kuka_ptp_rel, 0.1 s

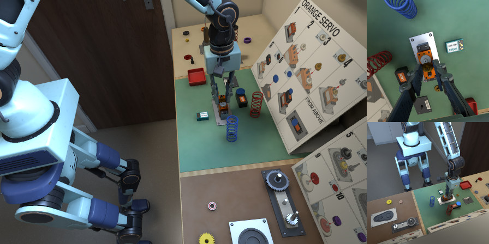R joints -7 46 0 91 0 43 -76, 573 68 69, 0 0 -100, -99 11 0, 26. Torso joints 401. Base. Camera 422 -460 589, 1 66 -75, 98 -17 -14

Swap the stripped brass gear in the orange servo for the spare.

PTP_REL {A1 0.00, A2 -0.04, A3 0.00, A4 0.06, A5 0.00, A6 -0.03, A7 0.00}
GRIP(31.0)
